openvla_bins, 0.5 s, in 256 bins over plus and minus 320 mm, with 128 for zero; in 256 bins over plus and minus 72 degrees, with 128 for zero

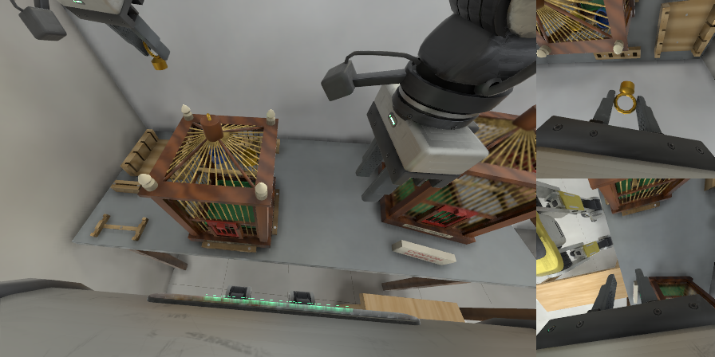R 148 5 262, 1 58 82, 9 -81 57, 34. L -219 -246 339, 21 9 97, -92 -33 22, 37. Base. Head 4 55. Camera 550, 0 -58 -82

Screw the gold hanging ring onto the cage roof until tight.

128 128 128 128 128 128 79 163 143 100 128 97 83 0 128 128 128 128 128
